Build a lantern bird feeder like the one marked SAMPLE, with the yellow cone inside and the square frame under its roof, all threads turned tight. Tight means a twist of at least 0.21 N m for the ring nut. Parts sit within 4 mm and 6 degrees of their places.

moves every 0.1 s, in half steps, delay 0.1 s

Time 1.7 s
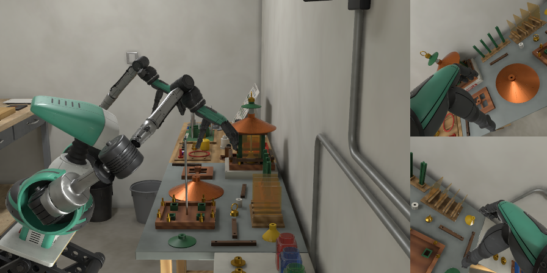C513 R503602647500600500600500494096t515488623i521606624m504606625r487607622l472604602e436593586 L461595757500600499400500507096t515512623i521394624m504394625r487393622l472396602e382605784

hold
R498492500 L498494500
R496480501e496484501 L494482500e496486501
R494464500500500498500e491468502 L492466500500500498500e493470504
R492450500e485454502 L492454500e487452503
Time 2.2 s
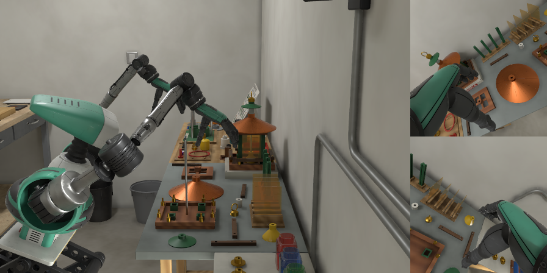C513 R503598647500600501600500494096t515488623i521606624m504606625r487607622l472604602e435592587 L461593757500600499400500507096t515512623i521394624m504394625r487393622l472396602e382604784

R492448500e485452509 L494448500e486442499
R498450500e487452511 L498448500e484440496
R502456500e487456509 L502456499e486446499
R502460499e486456505 L502462500e487450501
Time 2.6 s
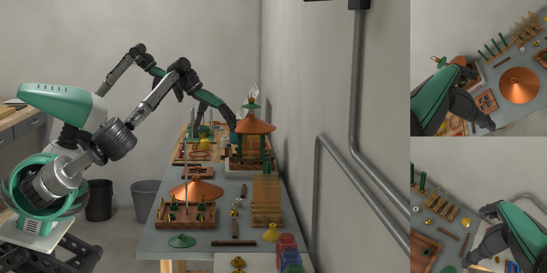C513 R502587647501600501600499494096t515488623i521606624m504606625r487607622l472604602e432581588 L459581757501600500400501507096t515512623i521394624m504394625r487393622l472396602e378591784

R500462500e486456505 L500460500e485450500
R500460500e486456505 L500460500499500498500e487448501
R500458500e488454507 L500458500e487446501
R500456500e485452509 L502456499500500500500e488442499
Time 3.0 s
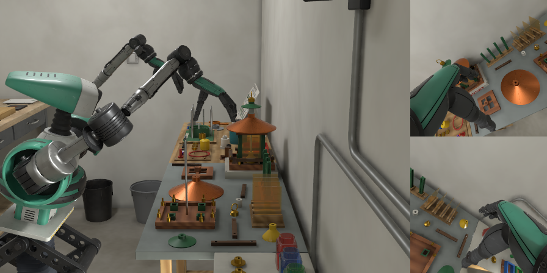C513 R502578647501600501600499494096t515488623i521606624m504606625r487607622l472604602e429571590 L459572757501600499400501507096t515512623i521394624m504394625r487393622l472396602e375580784

R502462500e488456507 L502460499e490444498
R502466499e488460507 L502462499e490450500
R502466499e490460508 L504462501e492452500
R502464499e489460510 L504464501500500500500e494452500
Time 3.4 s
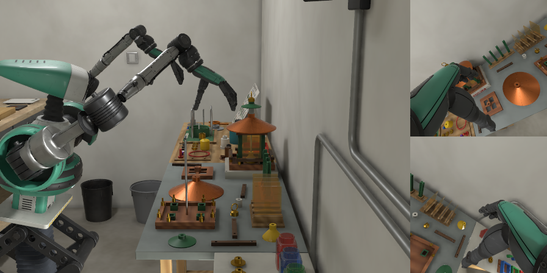C513 R502569647501600501600499494096t515488623i521606624m504606625r487607622l472604602e426561592 L460563757500600499400501507096t515512623i521394624m504394625r487393622l472396602e373567783

R504468501e492462508 L502468500e494454500
R504480501500500500500e493466504 L502476499e495462503
R504492499e498482501 L504490499500500502500e499478504
R502500499
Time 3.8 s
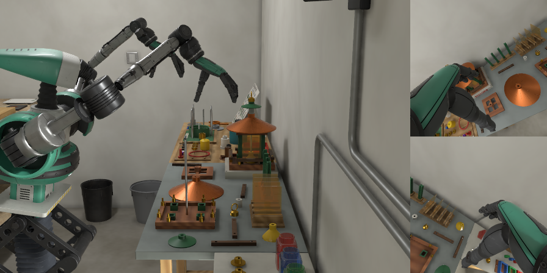C513 R503563647500600501600500494096t515488623i521606624m504606625r487607622l472604602e424553594 L461557757500600500400500507096t515512623i521394624m504394625r487393622l472396602e372558783

R502504499
R500498498500500500500
R498494500
hold
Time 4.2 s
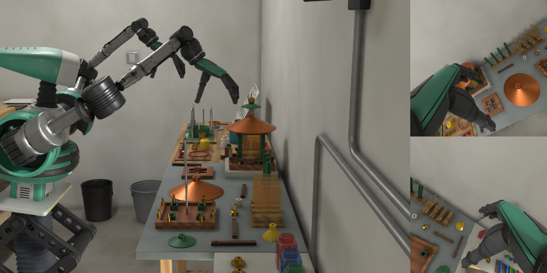C513 R504564647500600501600500494096t515488623i521606624m504606625r487607622l472604602e425553593 L461558757499600499400499507096t515512623i521394624m504394625r487393622l472396602e372557784

B503503500
B510512500
B519523500
B526531500
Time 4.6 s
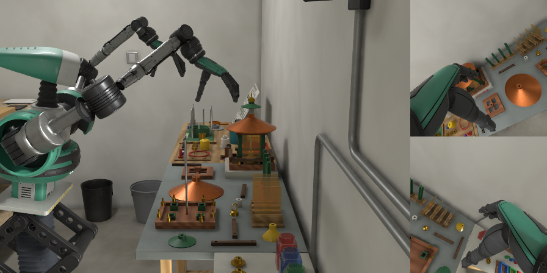C513 R505563649501600501600499494096t515488623i521606624m504606625r487607622l472604602e426553595 L463557758500600500400500507096t515512623i521394624m504394625r487393622l472396602e374557786

B529534500
B528532500
B522526499
B513516499
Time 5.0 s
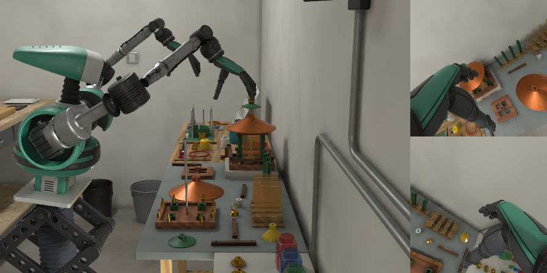C513 R521565665500600500600500494096t515488623i521606624m504606625r487607622l472604602e439553609 L478559775499600499400499507096t515512623i521394624m504394625r487393622l472396602e387557799

hold
hold
L492494492
hold
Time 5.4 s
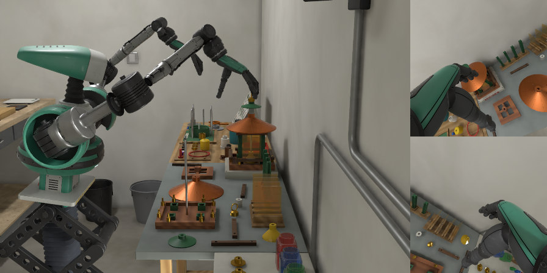C513 R521564666500600501600500493096t515488623i521606624m504606625r487607622l472604602e443553612 L479557775499600499400500507096t515512623i521394624m504394625r487393622l472396602e390557802

hold
hold
hold
hold
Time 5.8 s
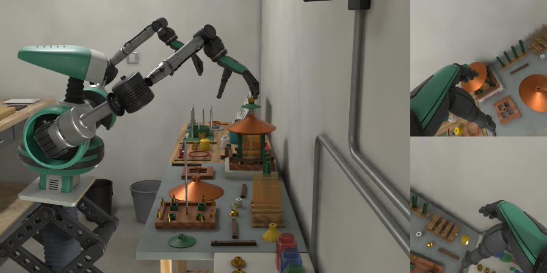C513 R522564666500600500600500493096t515488623i521606624m504606625r487607622l472604602e443553612 L480558776499600499400499507096t515512623i521394624m504394625r487393622l472396602e390557802

R497498497 E500501
E494514
E483542
E469574
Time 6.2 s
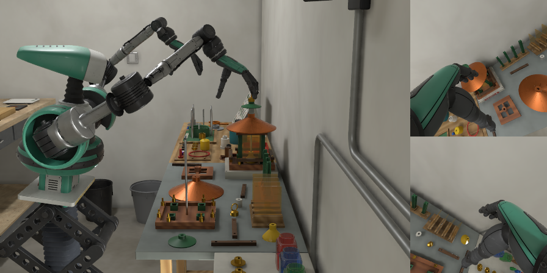C513 R522564666500600501600500493096t515488623i521606624m504606625r487607622l472604602e443553612 L479558775499600499400500507096t515512623i521394624m504394625r487393622l472396602e390557802

L500500500 E460597
E459600
E467581
E480549
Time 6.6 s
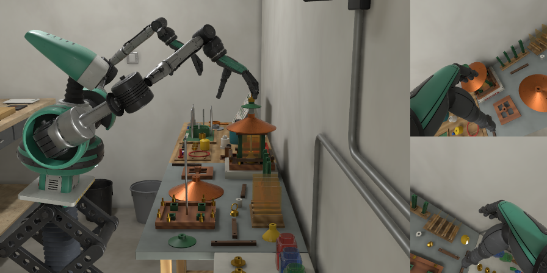C513 R522564666500600501600500493096t515488623i521606624m504606625r487607622l472604602e443553612 L479558775499600499400499507096t515512623i521394624m504394625r487393622l472396602e390557802

hold
hold
hold
hold
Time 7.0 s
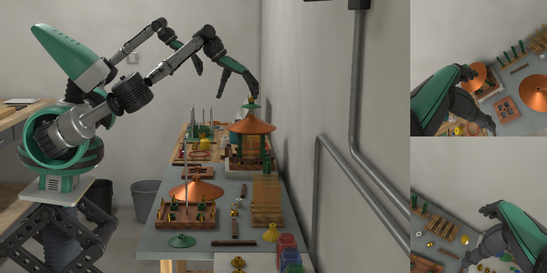C513 R522564666500600501600500493096t515488623i521606624m504606625r487607622l472604602e443553612 L480558775499600499400499507096t515512623i521394624m504394625r487393622l472396602e390557802

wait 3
L498502502500504500500
L498510506502512502500
L496522510504520504500
L496532514504530504500
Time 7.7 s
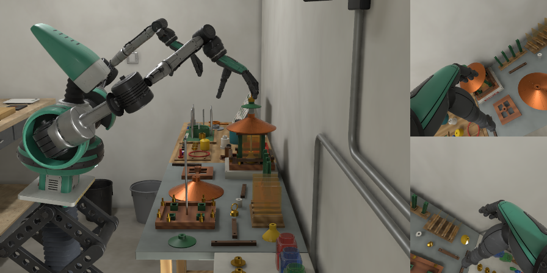C513 R522564666500600501600500493096t515488623i521606624m504606625r487607622l472604602e443553612 L479559776498600500401498513096t515512623i521394624m504394625r487393622l472396602e391558803

L496540516504542502500e508542516
L496550516506550500500e510548516
L498556510506558498500e514558516
L502562504504566496500e520566514
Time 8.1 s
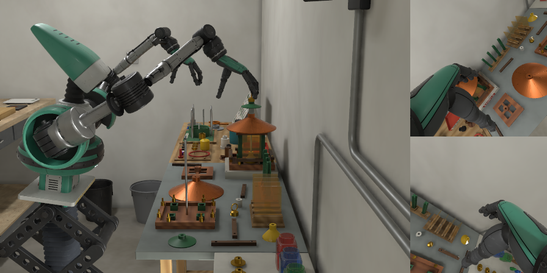C513 R522564666500600501600500493096t515488623i521606624m504606625r487607622l472604602e443553612 L478569779498600505411496545096t515512623i521394624m504394625r487393622l472396602e393567806

L504564500504572490500e524566511
L508564490502576484500
L510560480500576480500
L513558474498574478500
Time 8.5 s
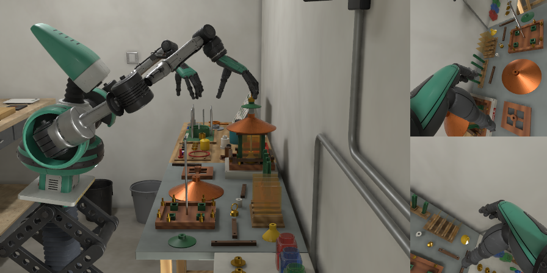C513 R522564666500600501600500493096t515488623i521606624m504606625r487607622l472604602e443553612 L480583778511599504447502585096t515512623i521394624m504394625r487393622l472396602e398582809

L515552468497572474500e532560493
L515544462495566472500e536560489
L513538460495558472500e528548489
L511530462495550474500
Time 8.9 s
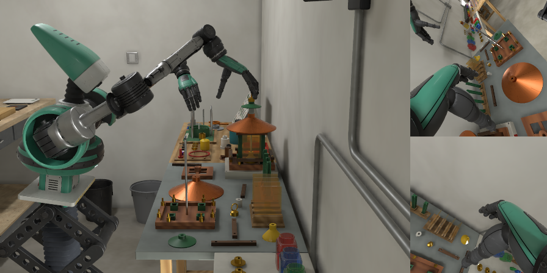C513 R522564666500600501600500493096t515488623i521606624m504606625r487607622l472604602e443553612 L484594770530595491498510599096t515512623i521394624m504394625r487393622l472396602e405596807

L509522468494540478500
L507512476494528484500
L502508486496516490500
L500502494
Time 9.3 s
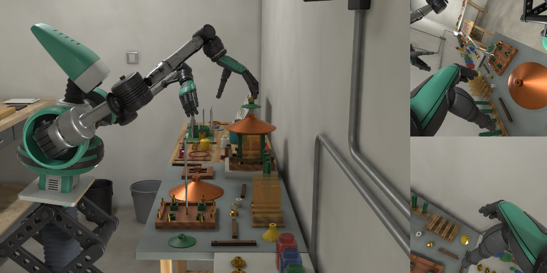C513 R522564666500600501600500493096t515488623i521606624m504606625r487607622l472604602e443553612 L486598763539589478526512596096t515512623i521394624m504394625r487393622l472396602e410603805

L500500498500502500500
hold
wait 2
R500500502 L498498500
R500504508506498502500
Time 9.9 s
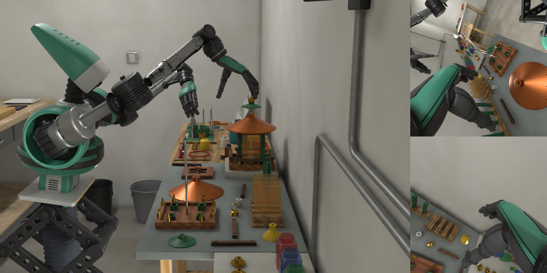C513 R522564666500600501600500493096t515488623i521606624m504606625r487607622l472604602e443553612 L486598763540589477528512595096t515512623i521394624m504394625r487393622l472396602e411604805

R498508518512494502500
R497512528518490504500
R495514536526488507500e504514488
R493514546534486507500e506518484
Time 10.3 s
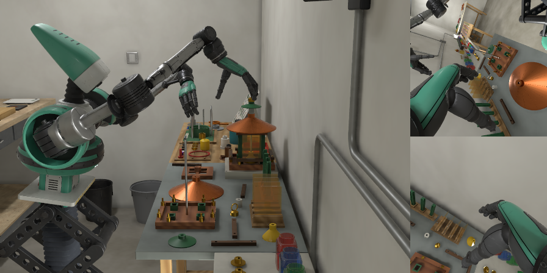C513 R521566670498600508600502498096t515488623i521606624m504606625r487607622l472604602e444555612 L486598763540589477528512595096t515512623i521394624m504394625r487393622l472396602e410604805

R487512556540484509500e506524482
R483506562548482511500e508532480
R479496564558482513500e512536478
R475482563566484517500e509540474
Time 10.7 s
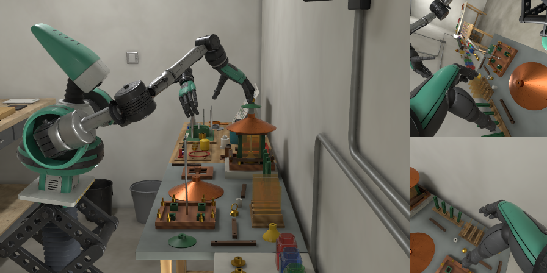C513 R518568683488592536599508511096t515488623i521606624m504606625r487607622l472604602e445560608 L486598763540589477528512595096t515512623i521394624m504394625r487393622l472396602e411604805

R471466557572486520500e507544470
R471450549577488524500e507550472
R475430533583492528500e505554472
R482416510589496532500e501558466
